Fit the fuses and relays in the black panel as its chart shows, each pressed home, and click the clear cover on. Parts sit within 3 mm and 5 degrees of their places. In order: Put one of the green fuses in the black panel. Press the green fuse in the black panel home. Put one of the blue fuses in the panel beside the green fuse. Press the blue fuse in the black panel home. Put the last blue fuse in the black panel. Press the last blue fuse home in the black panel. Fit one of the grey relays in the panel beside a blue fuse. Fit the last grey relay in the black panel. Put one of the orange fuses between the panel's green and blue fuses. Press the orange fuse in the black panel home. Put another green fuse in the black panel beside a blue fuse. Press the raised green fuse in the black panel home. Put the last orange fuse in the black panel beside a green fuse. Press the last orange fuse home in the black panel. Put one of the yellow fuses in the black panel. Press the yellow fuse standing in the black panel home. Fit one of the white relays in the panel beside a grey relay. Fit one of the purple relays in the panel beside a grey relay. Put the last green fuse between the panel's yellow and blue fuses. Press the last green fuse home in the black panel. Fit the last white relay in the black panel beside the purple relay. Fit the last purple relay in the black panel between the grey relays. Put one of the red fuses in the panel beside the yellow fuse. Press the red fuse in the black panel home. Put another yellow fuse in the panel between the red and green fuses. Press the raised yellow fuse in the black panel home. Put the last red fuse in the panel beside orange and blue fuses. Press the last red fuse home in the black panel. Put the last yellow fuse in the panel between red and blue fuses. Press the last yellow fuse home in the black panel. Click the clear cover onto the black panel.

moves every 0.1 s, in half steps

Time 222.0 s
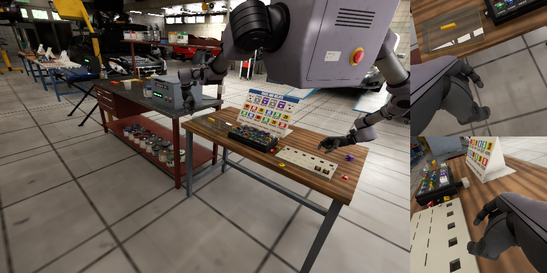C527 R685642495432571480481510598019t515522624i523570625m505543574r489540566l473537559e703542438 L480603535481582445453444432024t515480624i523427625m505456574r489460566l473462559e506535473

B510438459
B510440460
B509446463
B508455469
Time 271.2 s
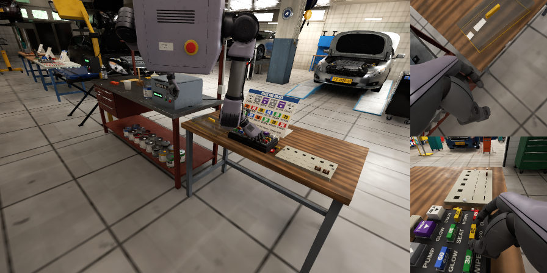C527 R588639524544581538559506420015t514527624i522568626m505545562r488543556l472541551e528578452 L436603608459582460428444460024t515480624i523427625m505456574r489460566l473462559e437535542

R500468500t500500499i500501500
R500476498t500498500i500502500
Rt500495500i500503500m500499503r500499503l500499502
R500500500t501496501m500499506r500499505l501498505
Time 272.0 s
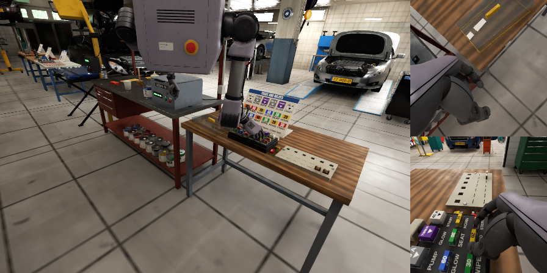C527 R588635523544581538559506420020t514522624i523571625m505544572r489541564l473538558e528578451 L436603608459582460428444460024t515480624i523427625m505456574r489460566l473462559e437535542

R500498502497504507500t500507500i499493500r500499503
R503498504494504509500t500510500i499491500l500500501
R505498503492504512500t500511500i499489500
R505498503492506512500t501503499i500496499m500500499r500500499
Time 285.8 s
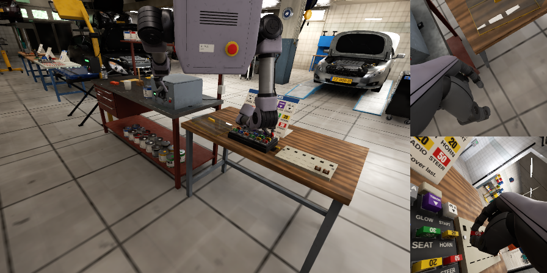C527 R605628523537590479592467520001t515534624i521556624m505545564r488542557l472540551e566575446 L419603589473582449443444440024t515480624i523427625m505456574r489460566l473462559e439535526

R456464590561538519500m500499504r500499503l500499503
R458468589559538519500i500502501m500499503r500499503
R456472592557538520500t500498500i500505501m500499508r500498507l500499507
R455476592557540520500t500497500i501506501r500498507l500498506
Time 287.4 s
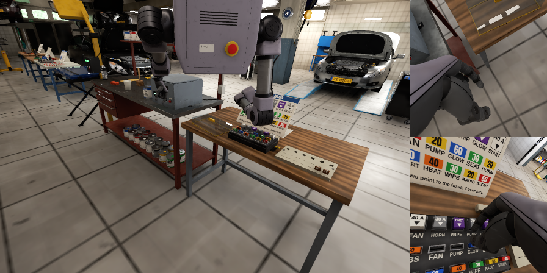C527 R585622549487599500593512534000t515535624i521556625m505543574r489540566l473538559e566577459 L419603589473582449443444440024t515480624i523427625m505456574r489460566l473462559e439535527

R484508491485426515500t500500501i500499500m500501500r500501500l500500501
R482508491488428512500t500499500i500501500l500500501
R482508491494426511500t501508497i499493497m500500498r500500499l500500499
R480508490500428510500t500501500i500501501m500499500r500499500l500500499
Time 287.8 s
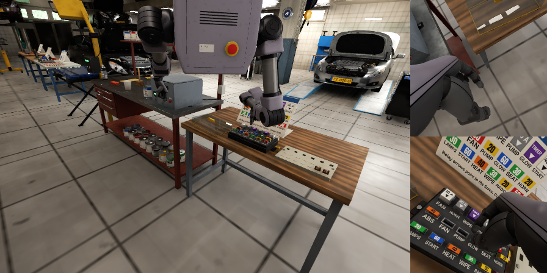C527 R581624546484597484560522577000t515540623i521551623m505544573r489540565l473538559e576575453 L419603589473582449443444440024t515480624i523427625m505456574r489460566l473462559e439535527

R481506487502426508500t500504499i500498499
R479508488505426505500t501504499i500498499m500500497r500500497l500500497
R479508488511426504500t501511496i499490495m500500497r500500497
R479508486517426505500t502514495i499487494m500500497r500500497
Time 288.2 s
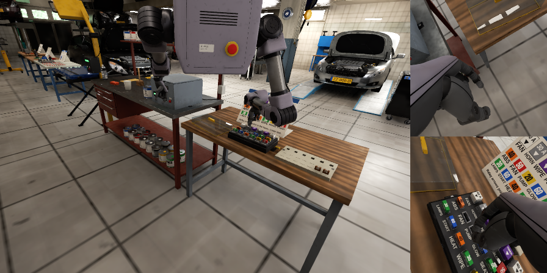C527 R577625543491598482508518598000t515542622i521551623m505543571r489540563l473538556e586571448 L419603589473582449443444440024t515480624i523427625m505456574r489460566l473462559e439535527

R479508484519428504500t501506498i500494498m500500497r500500497l500500498
R478508482523430502500t501498501i500502501m500500497l500500498
R479508484527434501500t501497501m500500497r500500497l500500498
R485508485525448501500t500495502i500505502m500500506r500500505l500500505
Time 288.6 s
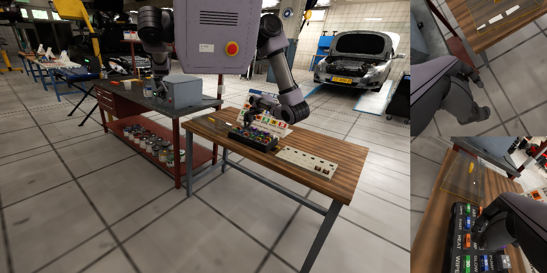C527 R572627540496600497458501591000t515540623i521553624m505543568r489540560l473538554e595565442 L419603589473582449443444440024t515480624i523427625m505456574r489460566l473462559e439535527

R490506490520464500500l500500505
R495504495512480500500t500498501i500502501
R498502498
hold
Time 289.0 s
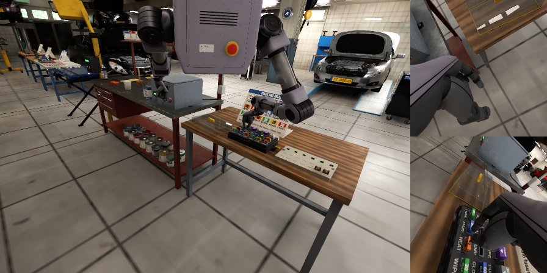C527 R571628540496600504447495584000t515537624i521556626m505543574r489540566l473538559e598563440 L419603589473582449443444440024t515480624i523427625m505456574r489460566l473462559e439535527

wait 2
B500499500
B499491500
B497476500
B495461499
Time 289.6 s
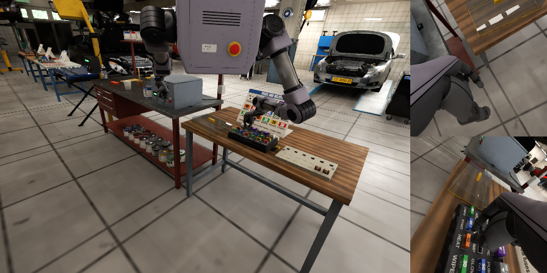C527 R575628540496600503447495585000t515537624i521556626m505543574r489540566l473538559e602563440 L423602589472582449443444440024t515480624i523427625m505456574r489460566l473462559e444535527

B494452499
B495451500
B496458500
B497471500
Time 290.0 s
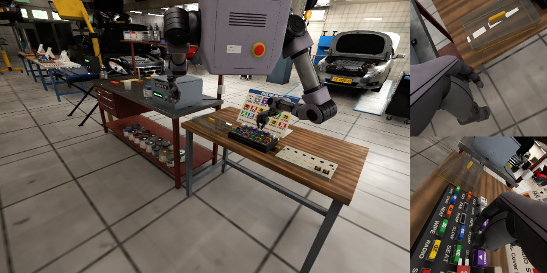C527 R597627540496600504447495585000t515537624i521556626m505543574r489540566l473538559e623563441 L445603590473582449443444440024t515480624i523427625m505456574r489460566l473462559e465535527

B498487500
hold
hold
hold
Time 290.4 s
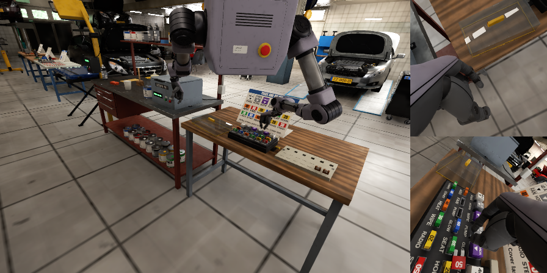C527 R600628540496600503447495585000t515537624i521556626m505543574r489540566l473538559e627563441 L448603590472582449443443440024t515480624i523427625m505456574r489460566l473462559e468535527

hold
hold
hold
R498526502
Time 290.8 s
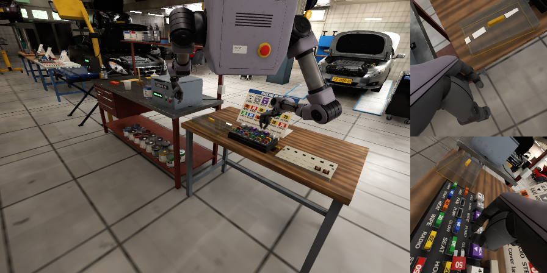C527 R600628540496600504447495585000t515537624i521556626m505543574r489540566l473538559e626563441 L448603590472582449443444440024t515480624i523427625m505456574r489460566l473462559e468535527

R496550503
R496552501
R500542500
R500532500
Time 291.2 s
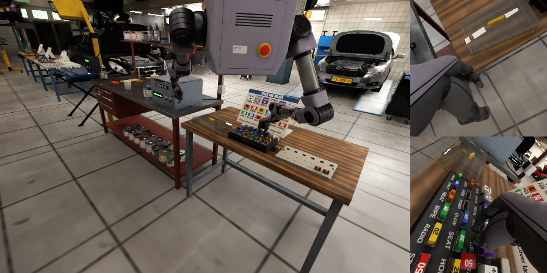C527 R600639540496600503447495585000t515537624i521556626m505543574r489540566l473538559e621566443 L448603590472582449443444440024t515480624i523427625m505456574r489460566l473462559e468535527

R500522500
R500514500
R502510500
R504504497
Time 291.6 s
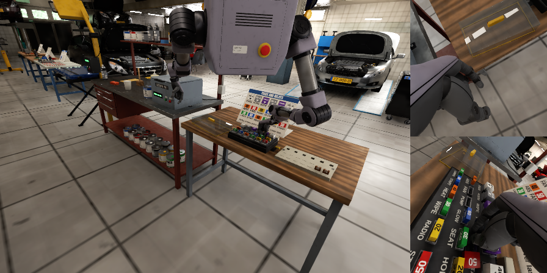C527 R600642541496600504447495585000t515537624i521556626m505543574r489540566l473538559e619567443 L448603590472582449443444440024t515480624i523427625m505456574r489460566l473462559e468535527

R507500493
R512500488
R514500487
R514500487
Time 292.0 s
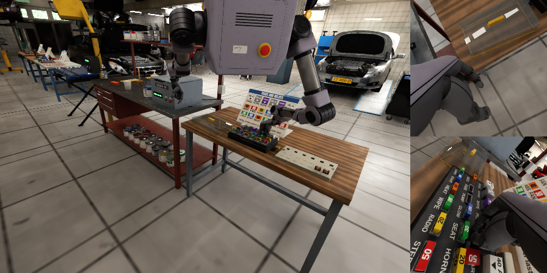C527 R602642538496600504447495585000t515538624i521556626m505543574r489540566l473538559e622566442 L448603590473582449443444440024t515480624i523427625m505456574r489460566l473462559e468535527

R515500485
R515500485
R515500485
R515502485
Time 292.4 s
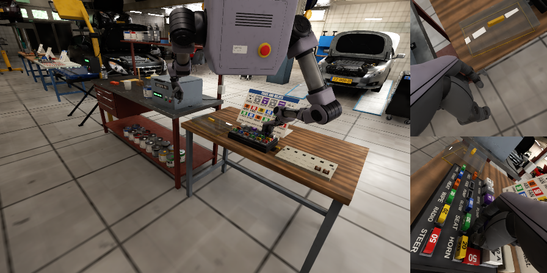C527 R605642535496600503447495585000t515538624i521556626m505543574r489540566l473538559e626563440 L448603590473582449443444440024t515480624i523427625m505456574r489460566l473462559e468535527

R514502487
R512500490
R510500490
Rt500498500
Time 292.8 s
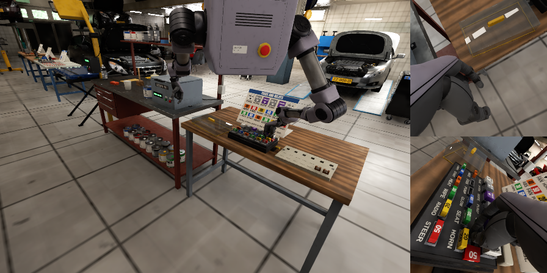C527 R608642533496600504447495585000t516541623i521556626m505543574r489540566l473538559e629560438 L448603590472582449443444440024t515480624i523427625m505456574r489460566l473462559e468535527

Rt499495501
hold
Rt498493502
Rt498493502
R502496498503500504500t498492502
R504494497505502507500t498491502
